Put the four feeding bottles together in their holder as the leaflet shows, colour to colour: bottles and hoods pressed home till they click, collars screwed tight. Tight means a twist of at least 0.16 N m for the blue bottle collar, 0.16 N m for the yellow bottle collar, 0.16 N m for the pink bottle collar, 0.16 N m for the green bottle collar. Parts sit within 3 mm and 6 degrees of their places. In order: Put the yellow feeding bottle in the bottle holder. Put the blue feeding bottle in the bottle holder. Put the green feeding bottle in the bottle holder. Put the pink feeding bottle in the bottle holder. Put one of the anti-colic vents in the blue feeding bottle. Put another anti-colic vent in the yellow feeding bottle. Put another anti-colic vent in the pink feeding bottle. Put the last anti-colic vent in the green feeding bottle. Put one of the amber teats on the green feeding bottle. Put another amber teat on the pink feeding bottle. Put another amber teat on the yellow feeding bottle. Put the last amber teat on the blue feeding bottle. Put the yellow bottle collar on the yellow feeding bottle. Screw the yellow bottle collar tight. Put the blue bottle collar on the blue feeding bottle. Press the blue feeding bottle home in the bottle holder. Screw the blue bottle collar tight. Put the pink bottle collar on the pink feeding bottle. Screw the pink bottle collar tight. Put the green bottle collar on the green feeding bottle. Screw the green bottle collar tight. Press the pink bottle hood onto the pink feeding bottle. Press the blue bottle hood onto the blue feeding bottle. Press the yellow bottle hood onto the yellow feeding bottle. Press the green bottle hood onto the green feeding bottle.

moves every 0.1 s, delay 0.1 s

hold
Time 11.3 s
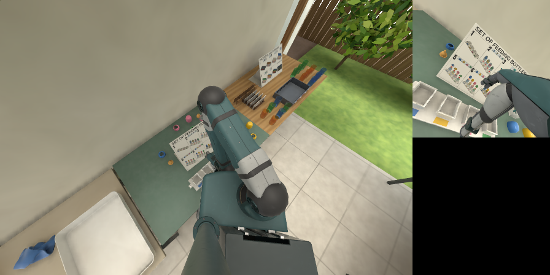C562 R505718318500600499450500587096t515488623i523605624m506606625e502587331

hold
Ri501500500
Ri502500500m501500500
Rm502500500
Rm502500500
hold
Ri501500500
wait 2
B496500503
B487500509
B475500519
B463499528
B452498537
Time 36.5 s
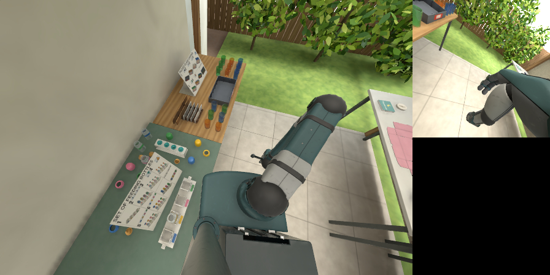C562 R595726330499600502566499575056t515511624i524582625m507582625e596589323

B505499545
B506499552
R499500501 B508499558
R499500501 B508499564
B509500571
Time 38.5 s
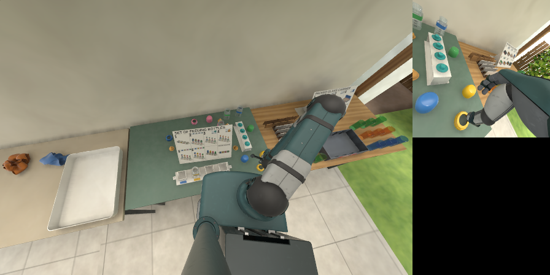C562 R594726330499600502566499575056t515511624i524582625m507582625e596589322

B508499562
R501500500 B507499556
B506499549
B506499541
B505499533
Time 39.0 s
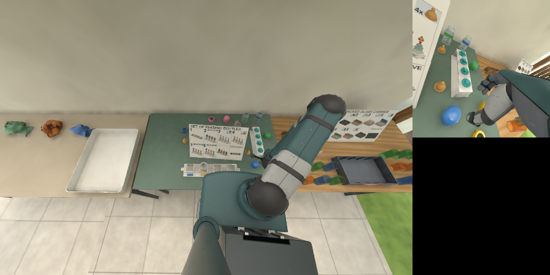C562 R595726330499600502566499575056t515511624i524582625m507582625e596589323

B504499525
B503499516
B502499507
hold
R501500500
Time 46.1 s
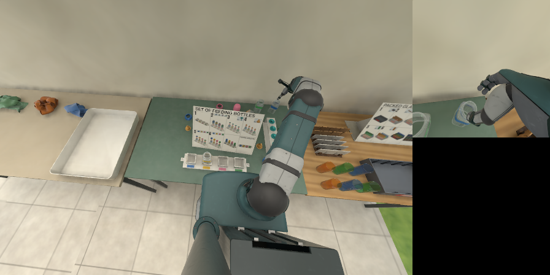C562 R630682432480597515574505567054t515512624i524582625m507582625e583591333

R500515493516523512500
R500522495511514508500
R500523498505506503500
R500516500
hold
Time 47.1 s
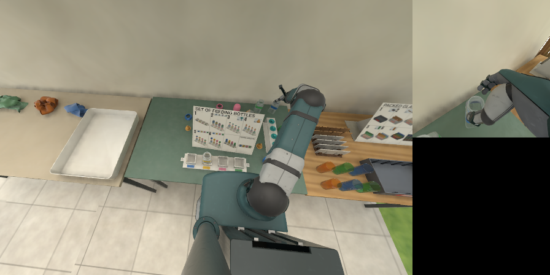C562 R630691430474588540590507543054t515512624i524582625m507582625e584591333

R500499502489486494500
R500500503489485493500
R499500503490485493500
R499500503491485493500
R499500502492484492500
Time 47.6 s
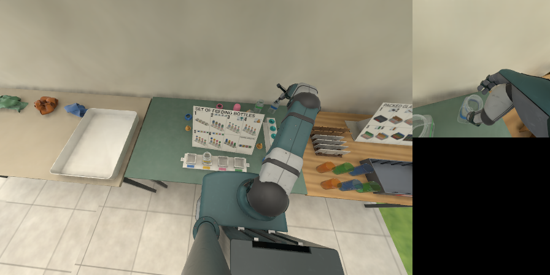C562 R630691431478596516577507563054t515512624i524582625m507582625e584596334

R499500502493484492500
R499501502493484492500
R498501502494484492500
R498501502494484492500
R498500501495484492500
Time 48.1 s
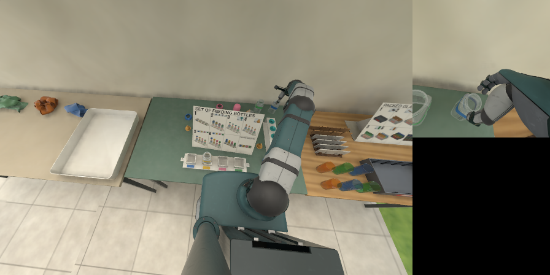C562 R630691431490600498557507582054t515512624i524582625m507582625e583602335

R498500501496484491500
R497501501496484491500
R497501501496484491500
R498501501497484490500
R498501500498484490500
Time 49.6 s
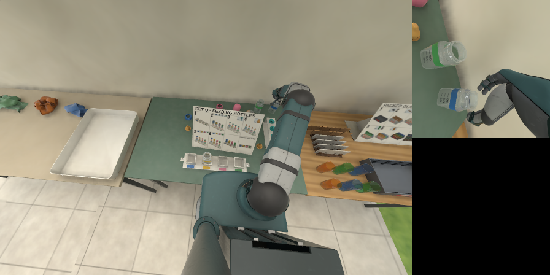C562 R629693431553585505480507598054t515512624i524582625m507582625e579594336

R499503498504489485500
R499505498504490485500t500505500i500495500m500495500
R499510499504493489500
R499513499502496494500t500505500i500495500m500495500
R500510499501498497500t500504500i500495500m500495500
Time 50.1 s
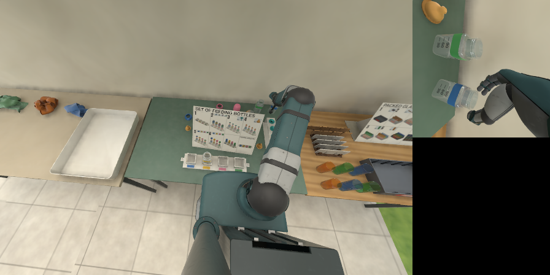C562 R629695431570568522464507593047t515515624i524578625m507578625e578593336

R500504500t500504500m500496500
Ri500496500m500496500
Rt500501500i499500500m499500500
Rt500502500
R500501500499501502500t500504500i500499500m500499500
R501499501497505509500
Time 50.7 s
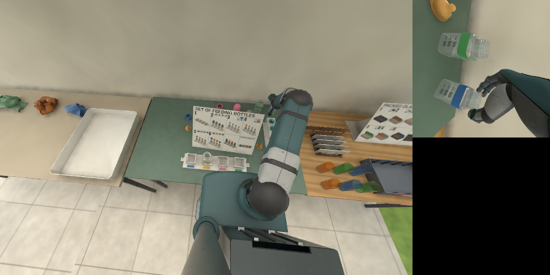C562 R629697431572566524463507593041t515518624i523575625m506574625e578595337

R503498502495511517500i500498500m500498500
R504498503494517523500i500498500
R504499503494521526500
R504499503496524525500
R504499503499526524500
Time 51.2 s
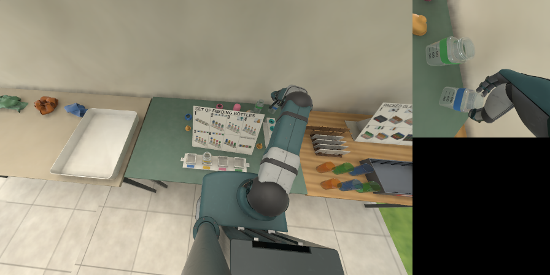C562 R629697432550586503483507598040t514519625i524574625m506574625e579599337

R504499502501528522500
R504500501502528520500
R504500500503524516500
R503500500504519512500t501502500
R502499500503511506500t500501500i500499500m500499500
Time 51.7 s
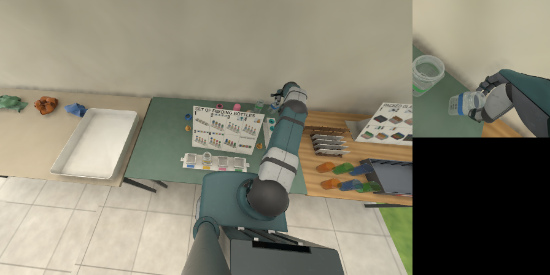C562 R630697432511599489528507596040t514519625i524574625m506574625e582608336

R501497500501504502500t500499500i500501500m500501500
Rt500497500i500504500m500504500
Rt500495500i500505500m500505500
Rt500496500i500504500m500504500
hold
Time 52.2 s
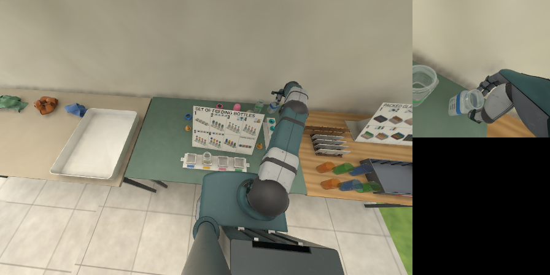C562 R630697432504599491537507593046t514516625i524577626m506577625e582608336

hold
Rt501500500
R499500500500499500500
R498500500499496498500
R496500500499493496500
R496500500499493496500
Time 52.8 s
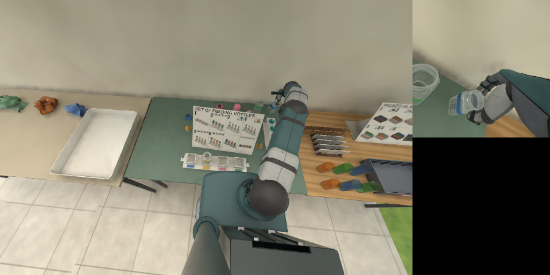C562 R630697432507599490534507594050t515514625i524579626m506579625e582608336

R497500500499494497500t500505500i500495500m500495500
R498500500499496498500
R499501500t500505500i500495500m500495500
Rt500505500i500494500m500495500
Rt500505500i500494500m500495500
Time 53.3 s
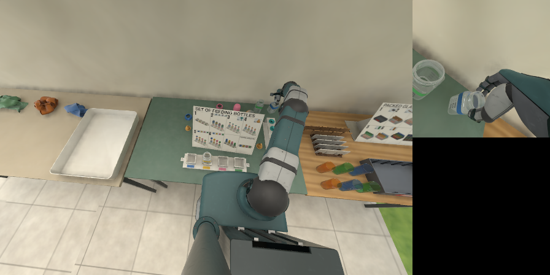C562 R629697432512599490527507596040t515519625i524574626m506574626e581607337

Rt500502499i500499499m500499499
R500501500500501501500t500503499
R501502500501506504500
R502502499502510506500t500504500i499498500
R501501499502507504500t501503500
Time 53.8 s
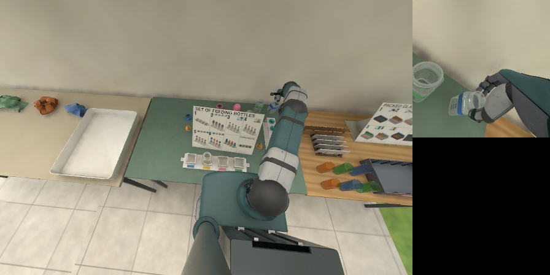C562 R629697432508599490532507594039t515519624i524573625m506573625e582608337

R500501500501503502500
hold
hold
R500489500t501506499i500497500m500497500
R500473500t502518496i499491498m500492498
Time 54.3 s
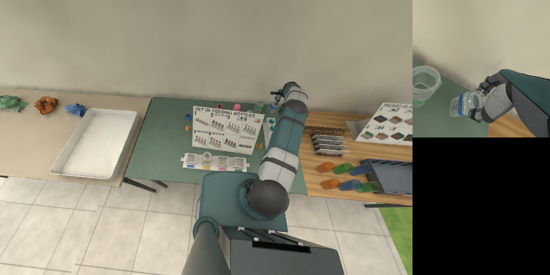C562 R629697432504599491536507593039t515519624i524573625m506573625e582608336

R500453500t503530491i498485496m500486496
R500440499t504536487i498481495m500483494
R500432500
R497432499499499500500t503536488i498480495m499482494
R487437497499498500500
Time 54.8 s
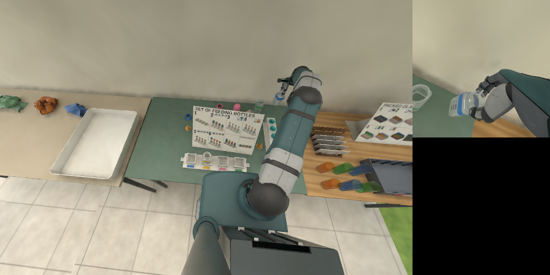C562 R629669432505600491536506593035t516522624i525572625m506572625e581590334

R474443494500497500500t503536487
R459451491500495500500
R447459488499493500500
R440467485499492501500
R437472483499492501500
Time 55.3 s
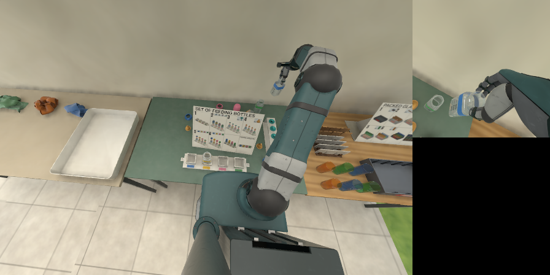C562 R610643427506599492528506596035t515522624i525572625m505572625e571564326

R435477481499491501500
R433481480499491500500
R432484478499490500500
R433486476499490500500
R433488474499489500500
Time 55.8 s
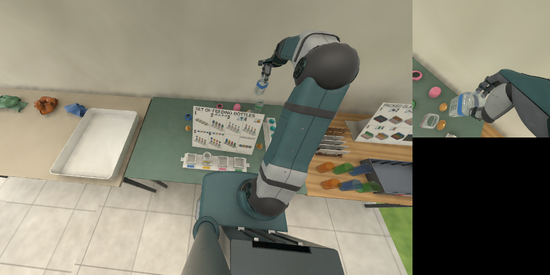C562 R576632416507599493511507599035t515522624i525572625m505572625e556545312

R433490472499489501500
R433492470499489501500
R434492468500488501500
R435493465500487500500
R436494463499487500500
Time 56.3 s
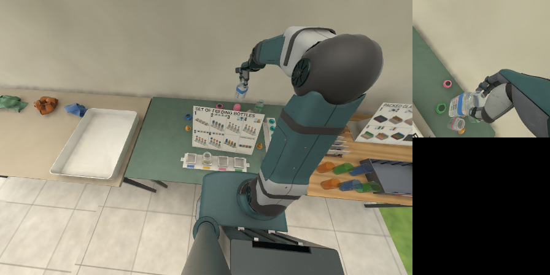C562 R543627399509599495491506599035t515522624i525572625m505572625e544534296

R437496461499487501500
R438498460499487501500
R440501457499486500500
R441503454499485500500
R443506452499485500500
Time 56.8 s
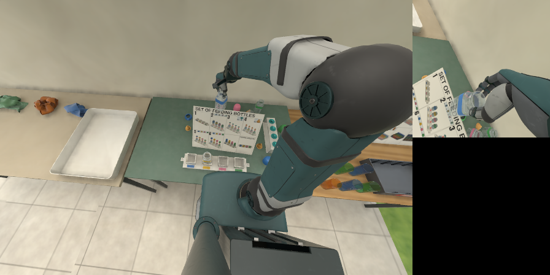C562 R513625378510599496467507594035t515522624i525572625m505572625e539529280

R445510450500484501500
R447515448500484501500
R450520447499484500500
R453527447499483500500
R457533448499484501500
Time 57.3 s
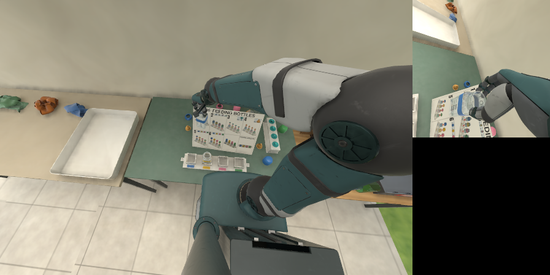C562 R489633352511599499441507581035t515522624i525572625m505572625e538527269

R463542451499485501500
R468550455499487501500
R474558463499489501500
R480562471500491501500
R487563479500494501500
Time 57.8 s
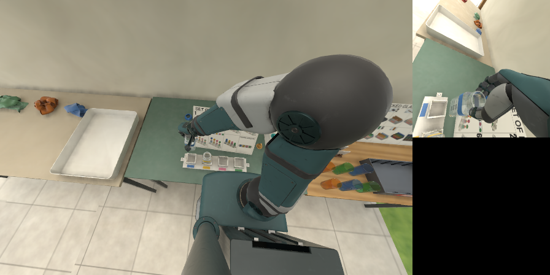C562 R474658331511599501424507565035t515522624i525572625m505572625e528529277

R492560486500496500500
R495548492
R497534496
R499518498500500501500t505536487i497480494m501482494
hold
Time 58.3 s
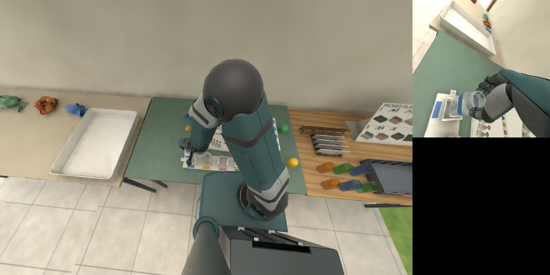C562 R471682326511599502421507561035t515522624i525572625m505572625e508541294

hold
hold
R502505498502500501500
R505511497503499502500
R504518498503499502500
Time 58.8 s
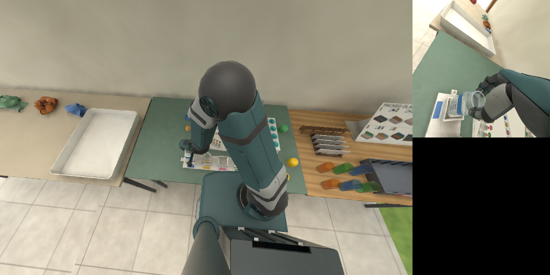C562 R471684325509600503421505560035t516521624i525572625m507572625e506543296

R502521499
R500520500
R500518500
R500514500
R500511500
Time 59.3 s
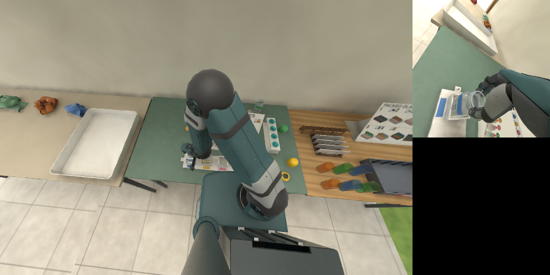C562 R472694325508600505420503560035t516521624i525571625m507572625e499552303

R501513499
R500515499t503537487i497481495
R501514499
hold
R501512499
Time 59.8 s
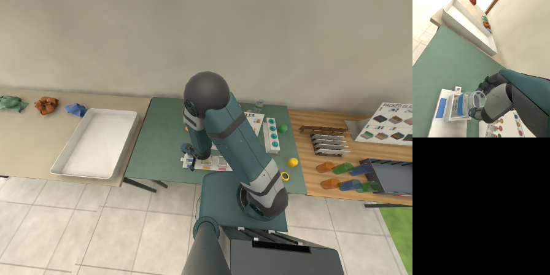C562 R471695326506600506420501560035t515520624i524570625m507570624e496554305

hold
Rt502529492i498487497m499488497
R501508499t501510498i499496499m500496499
R501504499t500499500i500501500m500501500
R501501499t500497500i500503500m501503500
R501497499t500496500i500505500m500505500
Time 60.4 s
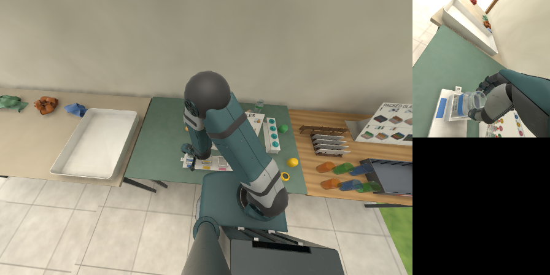C562 R472695325507600506420502560039t515518624i525572625m506572624e497554304

R501496499t500491500i500511500m500511501
R501496499t500493500i499510500m500511501
Rt500497500i499505500m500505501
hold
hold
R500498501t500501500
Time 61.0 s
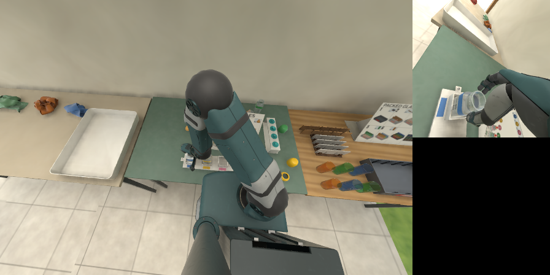C562 R472694325508600505420503560056t515511624i524582625m507582625e498552303

R500492501e500492500
R500484500e499484500
R500477500e500478500
R500473500e503474497
R500474500e503475497
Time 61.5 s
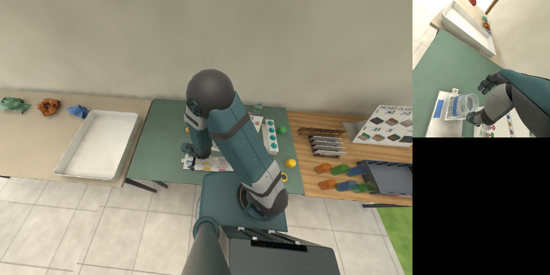C562 R472693325508600505420503560055t515512624i524582625m507582625e499553303

R501479499e500478499
R500480500e500480500
R500481500e499481501
R500480500e499480501
R501480500e499480501
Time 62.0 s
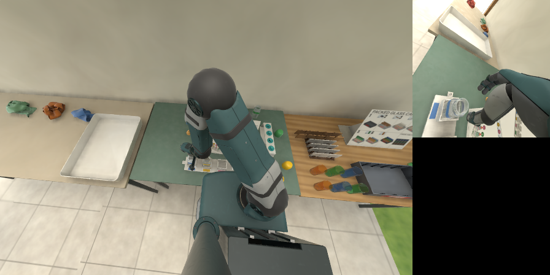C562 R472692325508600505420503560055t515512624i524582625m507582625e499552302

R500484500e497483503
R500492500e496491504
R500498500
hold
hold
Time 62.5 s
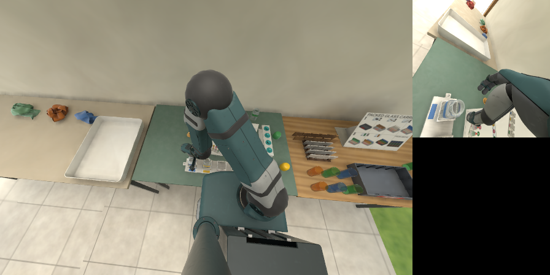C562 R472694325508600505420503560055t515512624i524582625m507582625e498553303

hold
R500489502500501500500
R501479507500502500500t500501500
R503470519500505500500i500499500m500499500
R506467532499508500500
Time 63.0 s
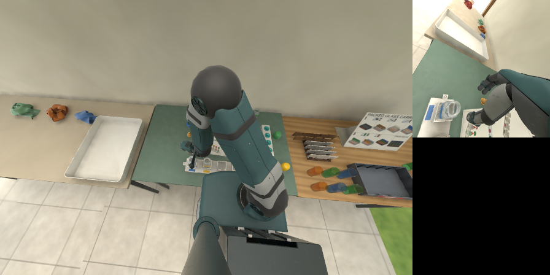C562 R472688327508600505421503562055t515512624i524582625m507582625e502549301

R509470548499512500500
R514478558500514501500
R521485564500515501500
R526490564500515501500
R531494563500515501500
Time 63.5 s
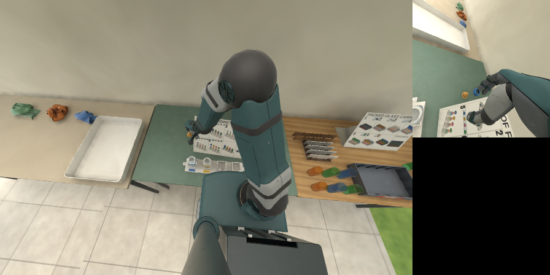C562 R478676354507600502438503578054t515512624i524581625m507581625e515542301

R536498561500515501500
R539500558501515501500
R543502556501514501500
R546504553501514500500
R549505551501514501500
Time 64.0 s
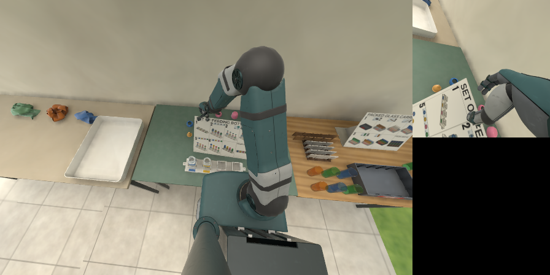C562 R496675385505600500461502592054t515512624i524581625m507581625e523547313

R552506548501514501500
R555507545500513500500
R557508542501512500500
R558509539501513500500
R560510535501513501500
